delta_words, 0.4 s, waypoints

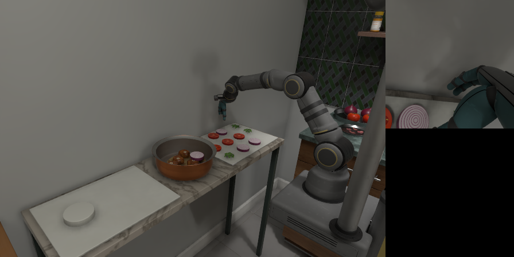R 163 479 1289, 0 100 1, -14 -1 99, 69, tips 13 -2 105, 18 80 105, 3 80 105. Base. Camera 586, 1 40 92, 100 -2 0

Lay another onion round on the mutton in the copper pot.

R right 2 down 86 near 2t500500500i500500500m500500500 B500500500
